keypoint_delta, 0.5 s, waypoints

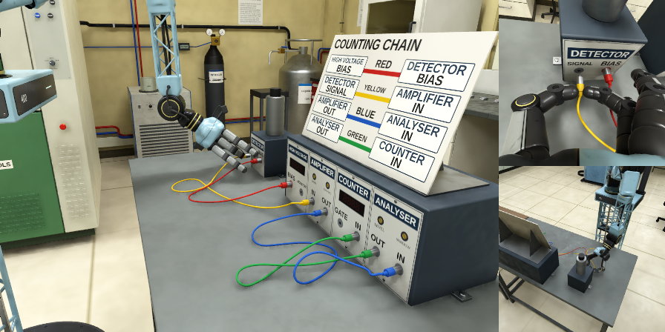R -23 364 1139, 80 60 6, 18 -15 -97, 6, tips 0 -18 158, 30 94 176, 0 11 160, -30 94 176. Camera 418, 0 33 94, 100 0 0

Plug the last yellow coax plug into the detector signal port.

R507499503501500494499501505t500507496m500489493r500500500
